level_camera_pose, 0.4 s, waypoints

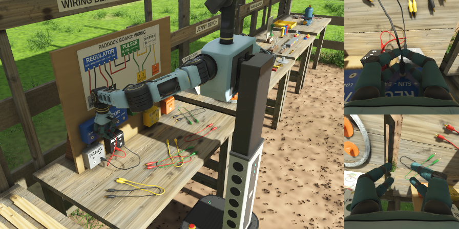R 260 753 1788, -7 100 3, -41 0 -91, 36, tips 19 -26 131, 19 26 131, -19 26 131, -19 -26 131. L -336 785 1192, -2 100 2, -60 0 -80, 0, tips 18 6 129, 19 -8 129, -19 -10 130, -19 13 130. Base. Camera 992, -1 49 87, 100 2 0
R565688697493600503459500409036t500500500i500500500m500500500r500500500 L416696548498600502440500420000t500500500i500500500m500500500r500500500 B500500500

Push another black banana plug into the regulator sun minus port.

L413696550498600502439500420000t500482490i500528482m500532479r500467479
